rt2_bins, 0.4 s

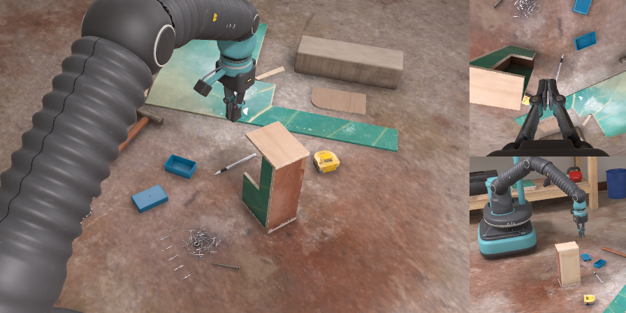R 653 412 267, 0 1 -100, -26 97 1, 1. Camera 188 -277 982, 39 58 -72, 84 -54 3

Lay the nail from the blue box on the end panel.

0 166 78 129 127 127 143 254
